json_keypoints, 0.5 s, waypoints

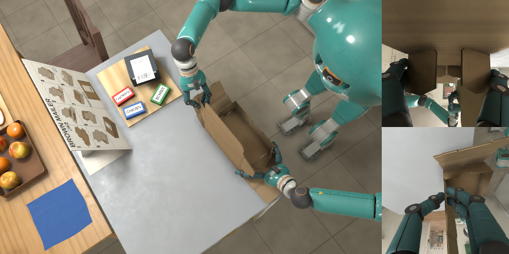R 627 -159 942, 5 41 -91, -99 13 0, 0, tips 0 -8 145, 12 7 146, -12 6 146. L 547 91 814, 3 -86 -51, 100 2 3, 126, tips 0 90 136, 12 -76 144, -12 -80 144. Base. Camera 850 293 2018, -13 -34 -93, -84 54 -8
{"right": {"points": [620.3, -207.4, 1052.0, 636.5, -159.9, 942.5, 616.7, -157.4, 942.5], "thumb": [0.0, -7.7, 144.8], "index": [11.5, 6.9, 146.0], "middle": [-11.5, 6.2, 146.5]}, "left": {"points": [543.0, 194.0, 875.1, 619.6, 92.2, 815.9, 473.6, 89.9, 811.3], "thumb": [0.0, 90.4, 136.3], "index": [11.5, -76.1, 144.3], "middle": [-11.5, -79.8, 143.5]}, "base": [0.0, 0.0, 0.000]}

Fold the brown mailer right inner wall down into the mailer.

{"right": {"points": [644.3, -206.6, 1051.8, 647.4, -156.5, 942.4, 627.6, -159.2, 942.4], "thumb": [0.0, 11.7, 134.3], "index": [11.5, -7.0, 139.5], "middle": [-11.5, -9.6, 138.8]}, "left": {"points": [543.3, 193.8, 874.7, 619.6, 92.0, 815.1, 473.6, 89.6, 811.3], "thumb": [0.0, 84.8, 139.9], "index": [11.5, -68.5, 147.6], "middle": [-11.5, -78.5, 144.4]}, "base": [0.0, -0.2, 0.000]}
